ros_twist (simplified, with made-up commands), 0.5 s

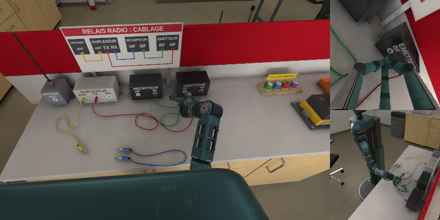R 185 598 56, 9 86 -50, 89 15 43, 3, tips 0 -12 153, 6 3 150, -10 6 153. Base. Head 86 52. Camera 35 75 653, 4 61 -79, 100 -7 0

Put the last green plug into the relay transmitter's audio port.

twist: {linear: {x: 0.001, y: 0.020, z: 0.000}, angular: {x: 0.00, y: 0.00, z: 0.00}}
gripper: {position: 0.000}
thumb: {thumb_x: 0.000, thumb_y: 0.000, thumb_z: 0.000}
index: {index_x: 0.000, index_y: 0.000, index_z: 0.000}
middle: {middle_x: 0.000, middle_y: 0.000, middle_z: 0.000}
cmd_vel: {linear: {x: 0.000, y: 0.000}, angular: {z: 0.000}}
head: {pan: 0.00, tilt: 0.00}
